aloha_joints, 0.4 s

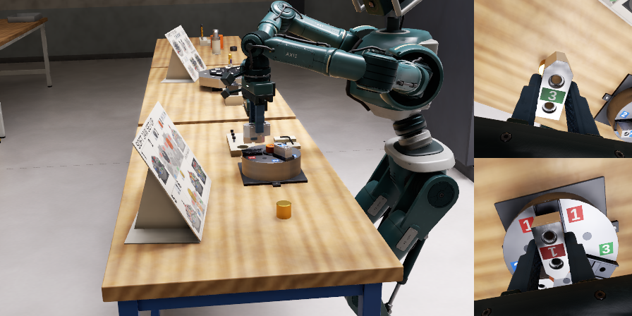R joints 116 9 -124 91 -61 63 67, 457 -21 135, 0 -1 -100, -1 -100 1, 28. L joints 113 56 -99 89 102 -99 45, 487 328 261, 1 0 -100, 20 -98 0, 28. Torso joints 371. Base. Camera 672 1836 692, -8 -94 -32, -100 9 -2
[1.964, 0.972, -1.736, 1.556, 1.780, -1.729, 0.787, 0.25, 2.026, 0.158, -2.172, 1.582, -1.072, 1.104, 1.168, 0.25, 0.371, 0.000, 0.000, 0.000]

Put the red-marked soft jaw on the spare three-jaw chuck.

[1.965, 0.972, -1.736, 1.556, 1.781, -1.729, 0.787, 0.00, 2.017, 0.153, -2.180, 1.584, -1.083, 1.092, 1.174, 0.00, 0.371, 0.000, 0.000, 0.000]
